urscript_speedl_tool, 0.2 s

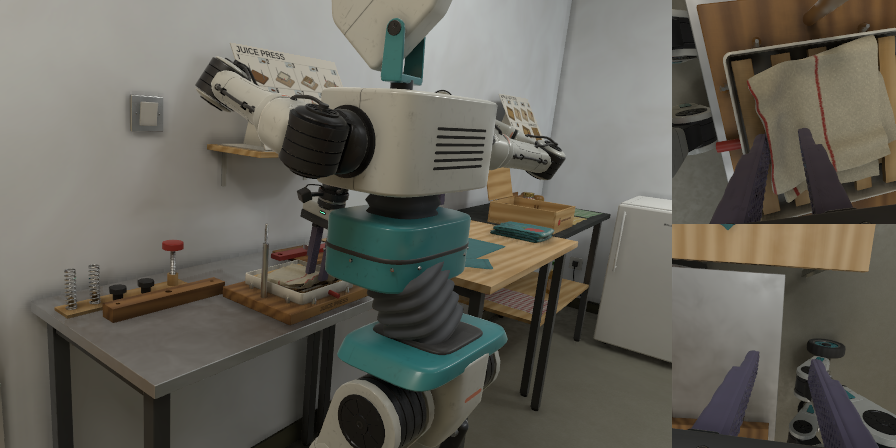R 277 213 1405, 0 100 0, 72 0 -70, 50. L -18 369 1167, -13 99 11, -76 -17 63, 30. Base. Camera 450, 2 21 98, 100 -7 0

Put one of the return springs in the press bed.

speedl(in_tool([0.000, 0.000, 0.000, 0.00, 0.00, 0.00]), a=5) # right
rq_move(156) # right
speedl(in_tool([0.018, 0.032, -0.149, 0.00, 0.00, 0.00]), a=5) # left
rq_move(163) # left
set_base([0.000, 0.000, 0.00])
